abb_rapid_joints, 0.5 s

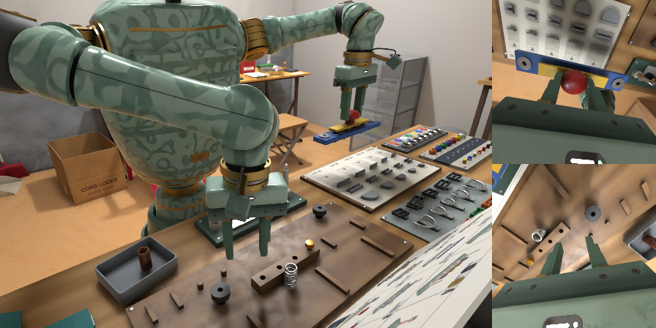R joints 109 27 -113 84 -105 86 -119, 555 -151 875, -2 0 -100, -52 -85 1, 42. L joints 128 68 -113 123 132 -104 84, 417 307 973, 0 0 -100, -2 -100 0, 42. Torso joints 264. Base. Camera 857 -382 1199, -71 55 -43, 62 78 -2
T_ROB_R: MoveAbsJ [108.5,26.8,-112.8,84.5,-104.9,86.1,-119.2], vmax, fine, tool0;
T_ROB_R: g_MoveTo 42.0;
T_ROB_L: MoveAbsJ [127.7,67.7,-113.4,123.3,131.7,-103.6,84.4], vmax, fine, tool0;
T_ROB_L: g_MoveTo 42.4;
Set_torso [263.9];
Set_base [0.0,0.0,0.0];

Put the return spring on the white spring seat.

T_ROB_R: MoveAbsJ [105.1,13.2,-111.6,61.9,-101.9,88.8,-124.9], vmax, fine, tool0;
T_ROB_L: MoveAbsJ [127.9,67.7,-113.3,123.3,131.9,-103.8,84.5], vmax, fine, tool0;
T_ROB_L: g_MoveTo 32.5;
Set_base [0.0,0.1,0.0];
